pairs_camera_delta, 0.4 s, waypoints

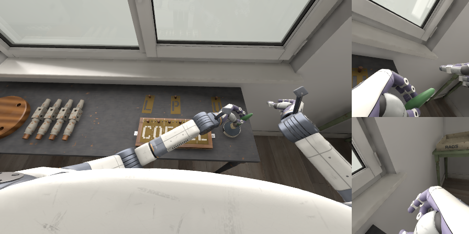R 431 -64 593, -15 -33 93, 98 -17 10, 21, tips 15 22 124, 15 72 125, 6 43 74, -10 40 66, -22 39 60. L 306 7 632, 89 38 26, -20 83 -52, 15, tips 15 -31 125, 24 -60 126, 6 -61 125, -10 -43 56, -22 -42 51. Base. Head 4 60. Camera 1439, 0 -50 -87

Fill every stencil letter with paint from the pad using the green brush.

R: position x=+0 y=+0 z=+0 grip=-1 thumb thumb_x=+0 thumb_y=+0 thumb_z=+0 index index_x=+0 index_y=+0 index_z=+0 middle middle_x=+0 middle_y=+0 middle_z=+0 ring ring_x=+0 ring_y=+0 ring_z=+0 little little_x=+0 little_y=+0 little_z=-1 | L: position x=+1 y=+7 z=+10 grip=-14 thumb thumb_x=+3 thumb_y=-21 thumb_z=-7 index index_x=-2 index_y=+11 index_z=-4 middle middle_x=+0 middle_y=+9 middle_z=-4 ring ring_x=+0 ring_y=+0 ring_z=+0 little little_x=+1 little_y=+1 little_z=+0 | base forward=+0 left=+0 turn_left=+0.0
